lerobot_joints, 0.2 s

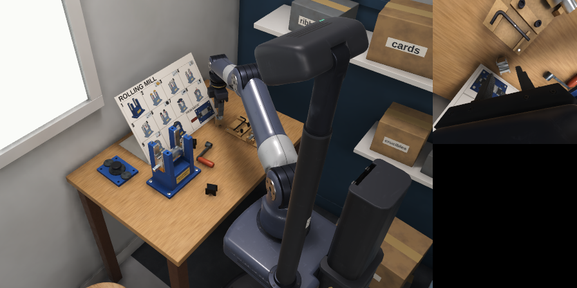R joints 29 75 32 0 74 -90, 635 -314 89, -1 0 -100, -88 48 1, 49. Torso joints 540. Base. Camera -315 681 1171, 51 -52 -68, -72 -69 0
{"j1.pos": 28.7, "j2.pos": 74.8, "j3.pos": 32.2, "j4.pos": 0.0, "j5.pos": 73.5, "j6.pos": -90.2, "grip.pos": 44, "t1.pos": 539.9, "forward.pos": 0.0, "left.pos": 0.0, "turn_left.pos": 0.0}

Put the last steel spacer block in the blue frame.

{"j1.pos": 28.8, "j2.pos": 75.5, "j3.pos": 31.9, "j4.pos": -0.2, "j5.pos": 72.8, "j6.pos": -90.5, "grip.pos": 44, "t1.pos": 540.0, "forward.pos": 0.2, "left.pos": 0.0, "turn_left.pos": 0.0}
